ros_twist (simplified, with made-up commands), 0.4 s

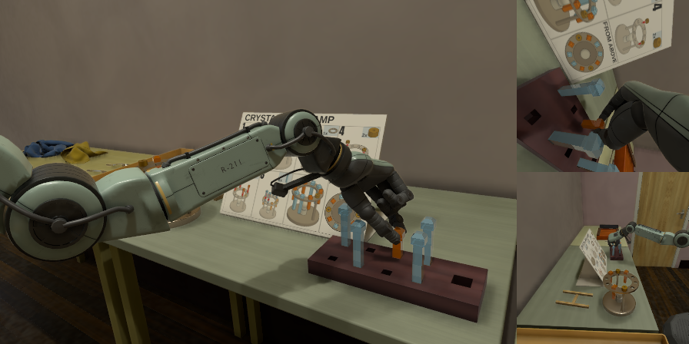R 840 -182 82, 17 -58 -80, 96 28 0, 7, tips 20 37 149, 21 75 150, 8 52 89, -13 48 80. Base. Camera 297 -530 397, 56 77 -29, 79 -61 -9

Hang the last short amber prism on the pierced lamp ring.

twist: {linear: {x: 0.001, y: -0.001, z: 0.000}, angular: {x: 0.00, y: 0.00, z: 0.00}}
gripper: {position: 0.000}
thumb: {thumb_x: 0.003, thumb_y: 0.019, thumb_z: -0.007}
index: {index_x: 0.006, index_y: -0.019, index_z: -0.008}
middle: {middle_x: 0.001, middle_y: 0.000, middle_z: -0.010}
ring: {ring_x: 0.000, ring_y: 0.000, ring_z: -0.009}
cmd_vel: {linear: {x: 0.000, y: 0.000}, angular: {z: 0.000}}
